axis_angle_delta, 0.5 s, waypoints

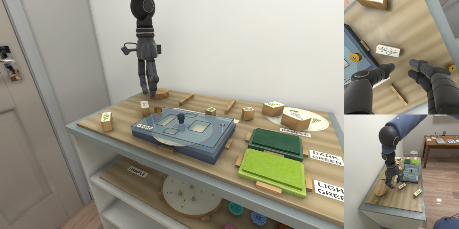R 764 -131 89, -1 0 -100, 52 86 -1, 33, tips 0 -28 176, 15 28 178, -15 27 178. Camera 321 -587 276, 70 57 -43, 61 -79 -5

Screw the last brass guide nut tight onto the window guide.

position: 7.0 9.1 -0.8; rotation: 0.01 -0.01 1.00 50.8; gripper: 3.4; thumb: 0.0 0.0 0.0; index: 0.0 0.0 0.0; middle: 0.0 0.0 0.0
